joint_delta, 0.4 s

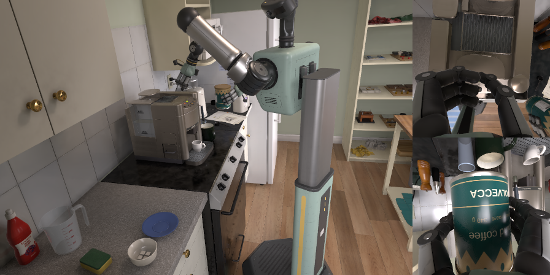R joints 95 73 -123 123 3 -7 -13, 575 -177 276, 65 64 -40, -70 71 -1, 92, tips 0 -55 145, 23 54 147, 0 55 146, -23 53 147. L joints 136 17 -123 102 -70 13 -79, 605 137 417, 40 18 -90, 39 -92 -1, 0, tips 0 0 145, 23 -11 108, 0 -11 109, -23 -11 108. Torso joints 928. Base. Camera -551 1174 790, 64 -65 -41, -74 -67 -9

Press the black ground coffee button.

R500499500499500500501485t500538495i500477499m500477500r500476499 L507502512523491505520500t500500501i500500500m500499500r500500501 B500500500
